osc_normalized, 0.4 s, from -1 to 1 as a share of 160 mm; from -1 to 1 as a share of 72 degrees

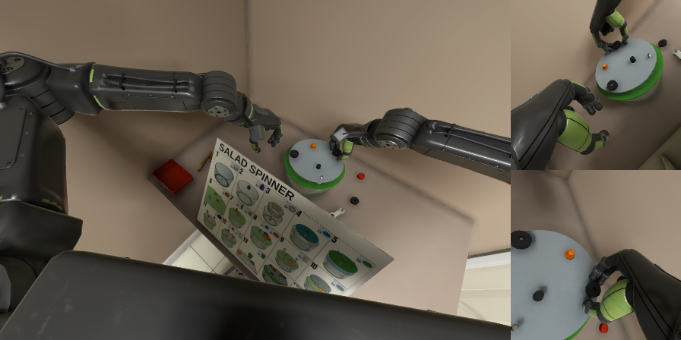R 505 -191 140, -1 0 -100, 97 22 -1, 31, tips 15 24 124, 24 70 125, 6 69 125, -10 40 66, -21 39 59. L 452 36 195, 1 0 -100, -67 74 -1, 34, tips 15 -23 124, 23 -71 125, 6 -71 125, -10 -40 66, -21 -39 60. Base. Head 9 56. Camera 94 9 602, 55 8 -83, 15 -99 0

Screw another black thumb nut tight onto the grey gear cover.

[0.000, -0.003, 0.001, -0.003, -0.002, 0.440, 0.35, 0.000, 0.000, 0.000, 0.000, 0.000, 0.000, 0.000, 0.000, 0.000, 0.000, 0.000, 0.000, 0.000, 0.000, 0.000, 0.002, -0.001, -0.001, 0.000, 0.000, 0.000, 0.30, 0.000, 0.000, 0.000, 0.000, 0.000, 0.000, 0.000, 0.000, 0.000, 0.000, 0.000, 0.000, 0.000, 0.000, 0.000, 0.000, 0.000, 0.000, 0.000, 0.000]
